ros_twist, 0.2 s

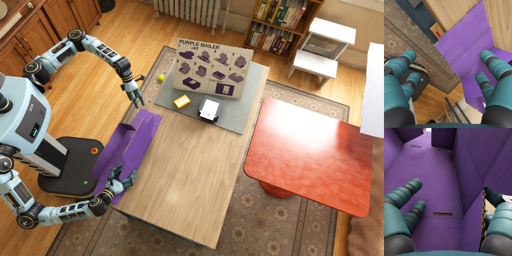R 542 -151 822, 36 87 -33, 93 -32 16, 69, tips 18 -42 131, 19 43 131, -19 43 131, -19 -42 131. L 523 240 865, 28 -39 -88, 55 -69 48, 85, tips 19 51 131, 19 -51 131, -19 -51 131, -19 51 131. Base. Camera 843 -471 2094, 0 43 -90, 99 10 5

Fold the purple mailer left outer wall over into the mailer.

right_twist: {linear: {x: -0.001, y: 0.002, z: 0.001}, angular: {x: 0.00, y: 0.00, z: 0.00}}
right_gripper: {position: 0.054}
right_thumb: {thumb_x: 0.000, thumb_y: 0.000, thumb_z: 0.000}
right_index: {index_x: 0.000, index_y: 0.000, index_z: 0.000}
right_middle: {middle_x: 0.000, middle_y: 0.000, middle_z: 0.000}
right_ring: {ring_x: 0.000, ring_y: 0.000, ring_z: 0.000}
left_twist: {linear: {x: 0.001, y: 0.043, z: -0.125}, angular: {x: -0.62, y: -0.27, z: -0.25}}
left_gripper: {position: 0.085}
left_thumb: {thumb_x: 0.000, thumb_y: 0.000, thumb_z: 0.000}
left_index: {index_x: 0.000, index_y: 0.000, index_z: 0.000}
left_middle: {middle_x: 0.000, middle_y: 0.000, middle_z: 0.000}
left_ring: {ring_x: 0.000, ring_y: 0.000, ring_z: 0.000}
cmd_vel: {linear: {x: 0.000, y: 0.000}, angular: {z: 0.00}}
